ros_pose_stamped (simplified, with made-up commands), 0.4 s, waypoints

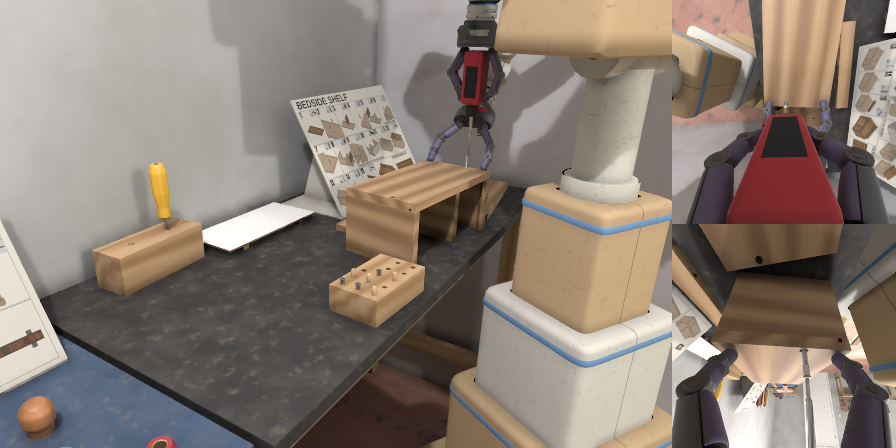R 317 62 148, -29 59 -75, -90 -44 0, 110, tips 0 -63 147, 0 64 147. L 291 52 293, -1 0 -100, 89 46 -1, 34, tips 0 27 145, 0 -23 145. Base. Camera -594 813 430, 84 -41 -36, -44 -90 0
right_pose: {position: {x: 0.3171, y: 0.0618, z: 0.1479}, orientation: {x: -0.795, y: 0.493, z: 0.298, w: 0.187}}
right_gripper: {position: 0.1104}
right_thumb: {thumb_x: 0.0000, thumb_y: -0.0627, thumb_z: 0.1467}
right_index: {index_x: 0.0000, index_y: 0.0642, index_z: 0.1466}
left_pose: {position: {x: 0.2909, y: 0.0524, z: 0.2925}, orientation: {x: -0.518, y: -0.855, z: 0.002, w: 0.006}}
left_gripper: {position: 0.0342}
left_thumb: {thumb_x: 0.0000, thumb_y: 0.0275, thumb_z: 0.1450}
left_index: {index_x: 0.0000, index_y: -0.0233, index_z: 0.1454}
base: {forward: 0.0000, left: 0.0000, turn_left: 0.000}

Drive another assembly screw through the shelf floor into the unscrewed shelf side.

right_pose: {position: {x: 0.3149, y: 0.0580, z: 0.1324}, orientation: {x: -0.798, y: 0.497, z: 0.289, w: 0.180}}
right_gripper: {position: 0.0954}
right_thumb: {thumb_x: 0.0000, thumb_y: -0.0544, thumb_z: 0.1475}
right_index: {index_x: 0.0000, index_y: 0.0494, index_z: 0.1484}
left_pose: {position: {x: 0.2933, y: 0.0523, z: 0.2934}, orientation: {x: -0.518, y: -0.855, z: 0.004, w: 0.007}}
left_gripper: {position: 0.0192}
left_thumb: {thumb_x: 0.0000, thumb_y: -0.0177, thumb_z: 0.1200}
left_index: {index_x: 0.0000, index_y: 0.0345, index_z: 0.0945}
